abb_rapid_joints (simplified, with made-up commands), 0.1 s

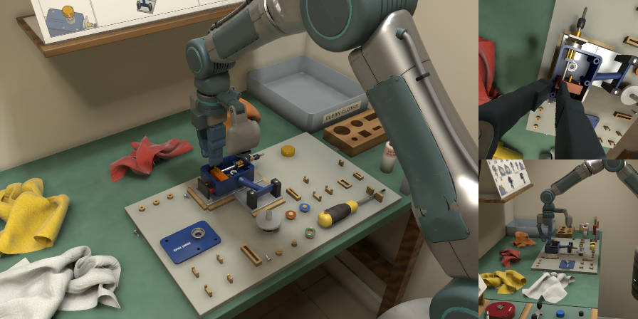R joints 5 39 87 0 54 -89, 645 -52 93, 0 0 -100, -99 11 0, 12. Torso joints 113. Base. Camera 13 436 695, 59 -53 -60, -66 -75 0
MoveAbsJ [4.9,39.1,86.6,0.2,54.2,-88.7], v10, fine, tool0;
g_MoveTo 12.1;
Set_torso [113.4];
Set_base [0.0,0.0,0.0];

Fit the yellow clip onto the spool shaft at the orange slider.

MoveAbsJ [5.0,39.2,86.9,0.2,53.9,-88.7], v30, fine, tool0;
